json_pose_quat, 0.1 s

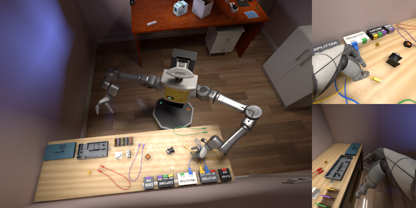R 465 -540 244, 55 15 -82, 25 -97 0, 104, tips 9 -10 133, 25 112 135, 6 113 135, -11 113 131. L 556 238 83, -17 -58 -80, -96 -7 26, 7, tips 16 -34 134, 17 -67 136, 7 -47 80, -11 -43 72. Base. Camera 806 35 1335, -43 -15 -89, -26 96 -3
{"right": {"position": [0.465, -0.540, 0.244], "rotation": [0.040, -0.946, -0.122, -0.297], "gripper": 0.104, "thumb": [0.009, -0.010, 0.133], "index": [0.025, 0.112, 0.135], "middle": [0.006, 0.113, 0.135], "ring": [-0.011, 0.113, 0.131]}, "left": {"position": [0.556, 0.238, 0.083], "rotation": [0.290, 0.719, -0.618, 0.131], "gripper": 0.007, "thumb": [0.016, -0.034, 0.134], "index": [0.017, -0.067, 0.136], "middle": [0.007, -0.047, 0.080], "ring": [-0.011, -0.043, 0.072]}, "base": [0.000, 0.000, 0.000]}

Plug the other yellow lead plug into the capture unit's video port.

{"right": {"middle": [0.007, 0.113, 0.135]}, "left": {"position": [0.548, 0.228, 0.074], "rotation": [0.319, 0.642, -0.692, 0.085], "index": [0.016, -0.067, 0.136]}}
